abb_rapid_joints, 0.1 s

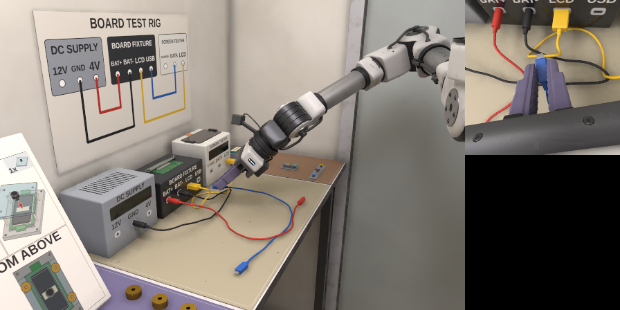R joints 63 103 -110 130 -136 35 64, 738 62 68, 61 37 -70, 51 -86 -1, 12. Torso joints 641. Base. Camera 174 731 430, 59 -74 -32, -78 -62 0
MoveAbsJ [63.5,103.0,-109.7,129.6,-135.9,34.5,63.7], vmax, fine, tool0;
g_MoveTo 11.8;
Set_torso [641.4];
Set_base [0.0,0.0,0.0];

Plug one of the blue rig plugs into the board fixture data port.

MoveAbsJ [63.8,100.1,-108.1,127.9,-138.2,42.2,69.3], vmax, fine, tool0;
g_MoveTo 0.2;
